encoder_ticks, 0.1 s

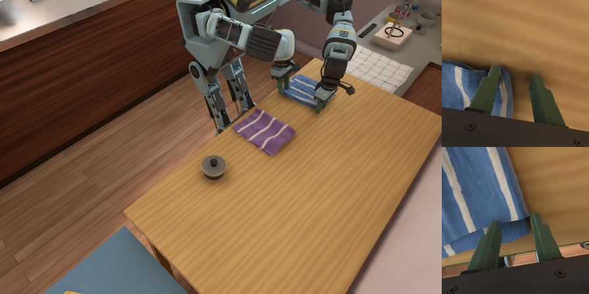R joints 126 15 -120 130 -111 68 -61, 351 -53 884, 25 0 -97, 0 -100 0, 36. L joints 113 -3 -107 64 -83 76 -115, 537 -44 882, 0 3 -100, 0 -100 -3, 36. Torso joints 439. Base. Camera 835 -1016 1745, -42 47 -78, 74 68 1
3487,2216,682,3522,783,2818,1357,36,3335,2017,829,2771,1106,2914,742,36,439,0,0,2048

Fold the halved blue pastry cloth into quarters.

3493,2217,686,3525,791,2819,1355,36,3339,2018,831,2774,1108,2918,743,36,439,0,0,2048
